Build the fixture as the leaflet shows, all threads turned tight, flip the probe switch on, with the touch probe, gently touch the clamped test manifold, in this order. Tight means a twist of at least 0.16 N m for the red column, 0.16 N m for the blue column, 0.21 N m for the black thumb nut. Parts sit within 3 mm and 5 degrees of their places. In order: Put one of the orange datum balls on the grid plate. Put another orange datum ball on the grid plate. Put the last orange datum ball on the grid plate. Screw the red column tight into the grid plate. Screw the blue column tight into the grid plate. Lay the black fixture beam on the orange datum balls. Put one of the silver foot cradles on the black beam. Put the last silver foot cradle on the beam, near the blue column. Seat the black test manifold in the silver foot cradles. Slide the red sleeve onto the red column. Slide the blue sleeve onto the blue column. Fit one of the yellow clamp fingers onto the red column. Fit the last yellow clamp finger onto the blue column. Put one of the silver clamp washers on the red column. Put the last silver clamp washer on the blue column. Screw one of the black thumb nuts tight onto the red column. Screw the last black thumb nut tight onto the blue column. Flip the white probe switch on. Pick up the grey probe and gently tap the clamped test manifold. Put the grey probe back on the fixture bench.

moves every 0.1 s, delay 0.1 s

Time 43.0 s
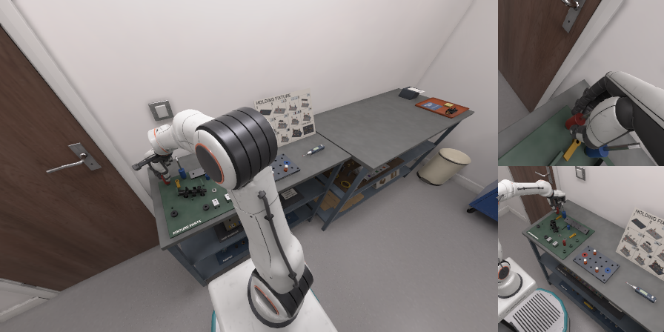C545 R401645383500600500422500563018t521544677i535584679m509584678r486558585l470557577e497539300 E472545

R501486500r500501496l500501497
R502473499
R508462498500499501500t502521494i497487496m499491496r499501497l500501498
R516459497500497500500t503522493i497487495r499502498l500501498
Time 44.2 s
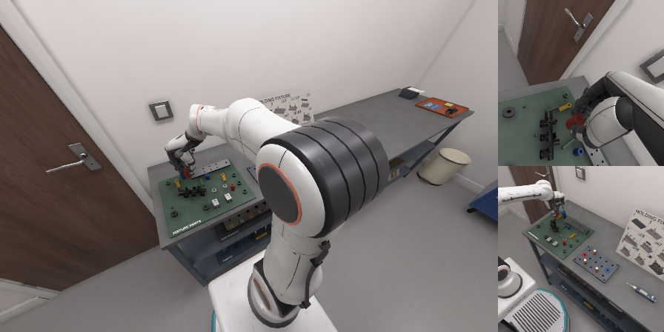C545 R437626374499600501409498543018t521545677i535583678m509584678r486561579l469560572e519531280 E472545

R553500493499489499500
R552500496499489499500
R553500500498489499500
R553500504498489499500
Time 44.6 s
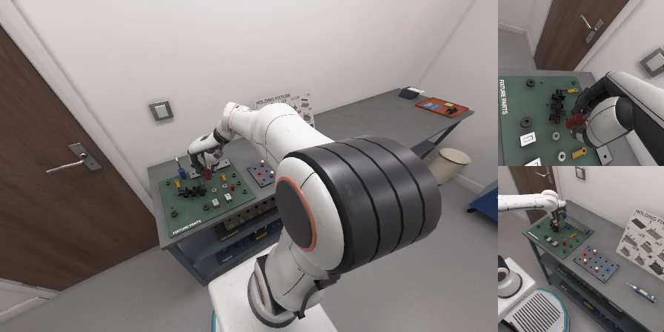C545 R460625372498600501404497527018t521545677i535583678m509584678r486561579l469560572e523531273 E472545

R552500509498488498500
R551501513498488498500
R549501519498488498500
R548501524499487498500t504526491i496485495
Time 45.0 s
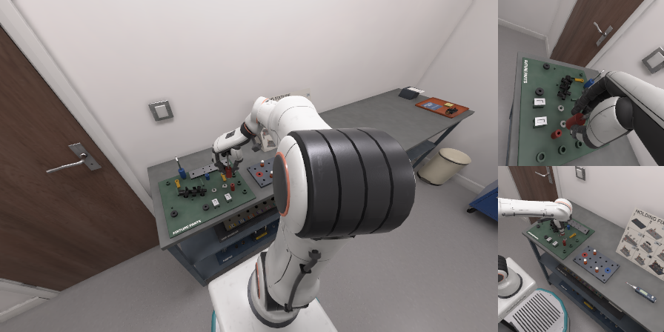C545 R482625376498600501401498510018t521545677i535583678m509584678r486561579l469560572e522531278 E472545

R545501528499487499500
R543501530498487499500
R542503530499488498500
R541508529499488499500
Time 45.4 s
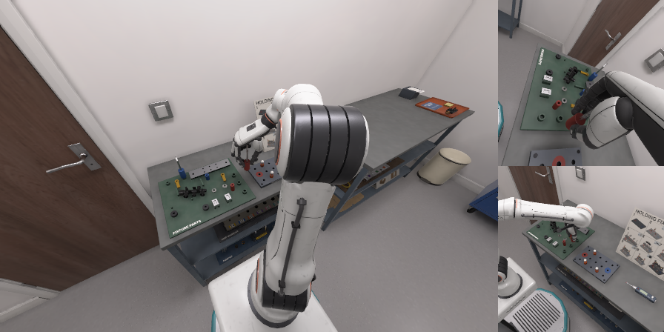C545 R504626390498600500401498488018t521545677i534584679m509584678r486561579l469560572e525535300 E472545

R534519524499490499500
R525531519500493499500
R514534510500496499500
R506530503
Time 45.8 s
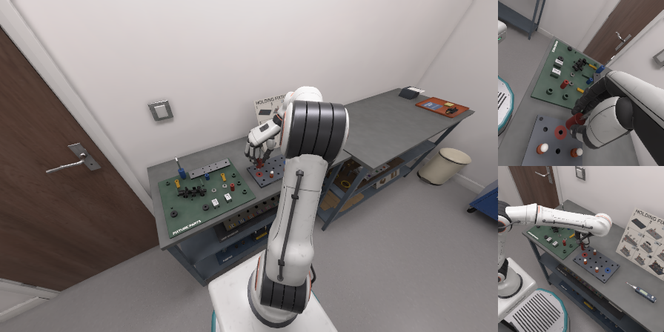C545 R515637398497600499403497477018t521545677i534584679m509584678r486561579l469560572e529542315 E472545

R501517500
R500505499
hold
hold
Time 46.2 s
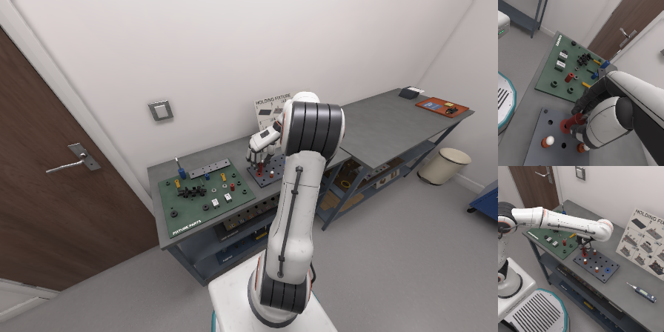C545 R516642399498600499403498477018t521545677i534584679m509584678r486561579l469560572e530542317 E472545

hold
hold
hold
R499500499
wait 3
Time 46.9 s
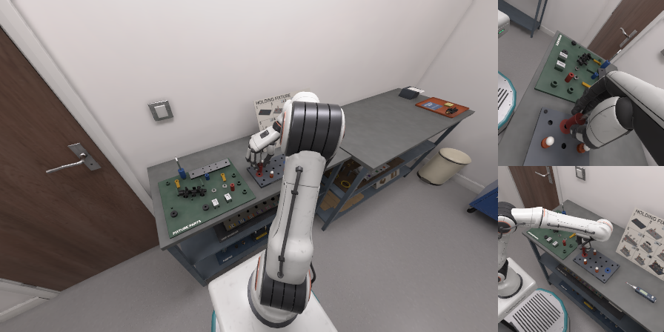C545 R515642399498600499403498477018t521545677i534584679m509584678r486561579l469560572e530542317 E472545

R500502498500499499500
R500505498500499498500
R500506498
R500504499
R500501499
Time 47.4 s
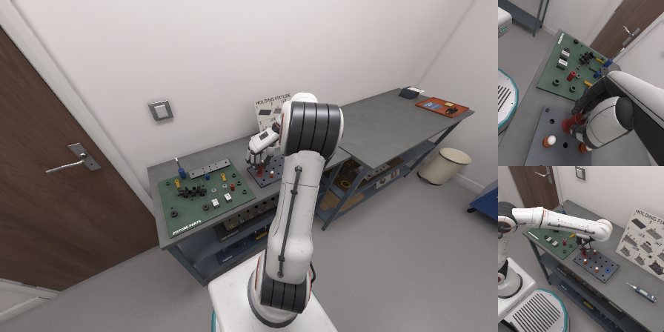C545 R515644398500600499403500476018t521545677i534584679m509584678r486561579l469560572e529543317 E472545

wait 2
R500499499
hold
R500500499
R500502499
R500503499t505526492
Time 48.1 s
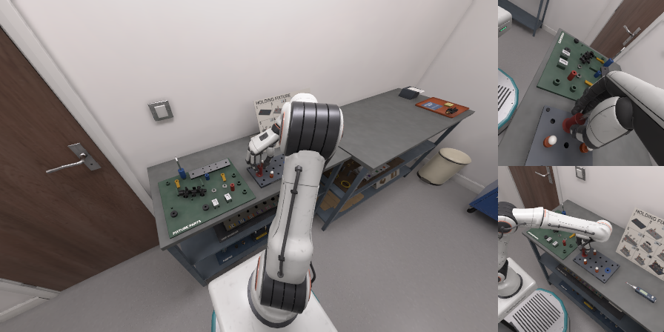C545 R515645398500600499403500476018t521545677i534584679m509584678r486561579l469560572e529543318 E472545

R500502499
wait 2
R501500499
R501501499
hold
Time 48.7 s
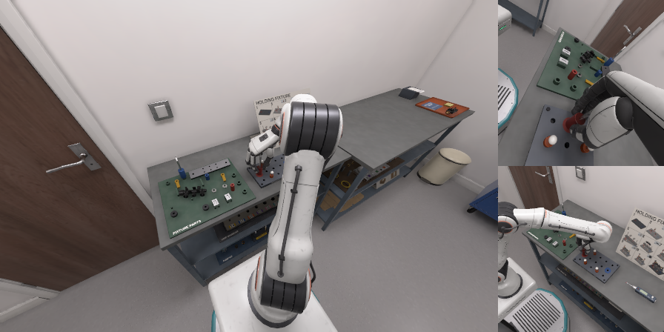C545 R515646398500600499403500476018t521545677i534584679m509584678r486561579l469560572e529543318 E472545

hold
R501501498500521500500
R501501498500542499500
R501502497500550499500
R501502497501550500500
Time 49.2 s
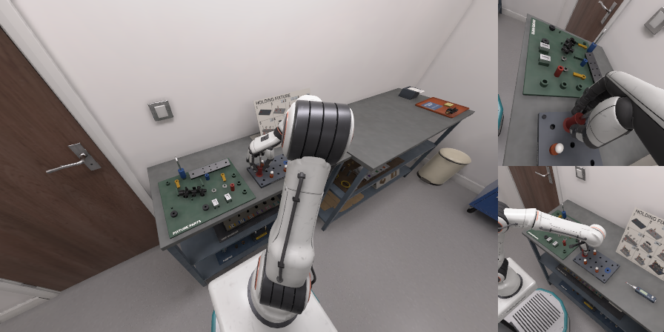C545 R515647399500600498401501516018t521545677i534584679m509584678r486561579l469560572e529539311 E472545

R501502497502547500500
R501502496502543499500
R500502497501538499500
R500502497501529499500
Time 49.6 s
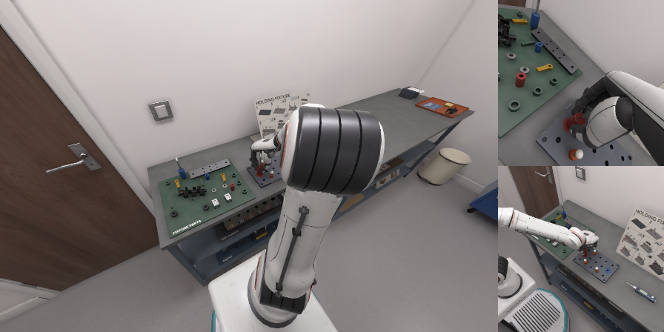C545 R515646399499600498434500575018t521545677i535584679m509584678r486561579l469560572e525533291 E472545

R500502497501524499500
R500502497501523499500
R500502497500521499500
R500502497500517499500
